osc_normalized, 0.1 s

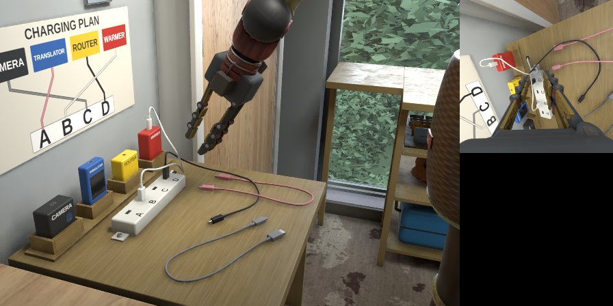R 663 204 120, 48 -11 -87, -84 25 -49, 33. Base. Camera 378 1036 457, 24 -89 -39, -96 -26 1

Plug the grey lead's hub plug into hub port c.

[-0.046, 0.042, -0.011, 0.077, 0.017, -0.199, 0.50, 0.000, 0.000, 0.000]
